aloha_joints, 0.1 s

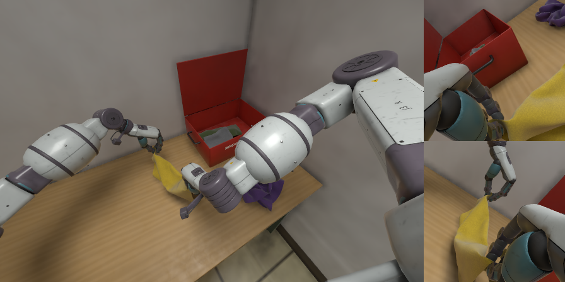R joints 99 36 -126 140 14 -76 108, 440 -12 975, 14 6 -99, 94 30 15, 0, tips 21 52 151, 31 69 154, 6 66 153. L joints 59 41 -56 88 84 -63 -40, 703 145 944, 1 -1 -100, -31 95 -1, 0, tips 23 -51 152, 31 -69 154, 6 -64 152. Torso joints 563. Base. Head -12 45. Camera 115 -17 1545, 69 -15 -71, -21 -98 0
[1.027, 0.723, -0.977, 1.543, 1.468, -1.107, -0.691, 0.00, 0.023, -0.051, 0.152, 0.031, -0.069, 0.154, 0.006, -0.064, 0.152, 1.730, 0.625, -2.200, 2.450, 0.245, -1.323, 1.891, 0.00, 0.021, 0.052, 0.151, 0.031, 0.069, 0.154, 0.006, 0.066, 0.153, 0.563, 0.000, 0.000, 0.000, -0.211, 0.786]

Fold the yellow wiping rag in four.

[1.064, 0.725, -0.972, 1.565, 1.479, -1.141, -0.654, 0.00, 0.024, -0.074, 0.141, 0.029, -0.052, 0.147, 0.006, -0.060, 0.150, 1.757, 0.632, -2.187, 2.462, 0.284, -1.311, 1.867, 0.00, 0.024, 0.074, 0.142, 0.029, 0.052, 0.147, 0.006, 0.061, 0.150, 0.563, 0.000, 0.000, 0.000, -0.212, 0.786]
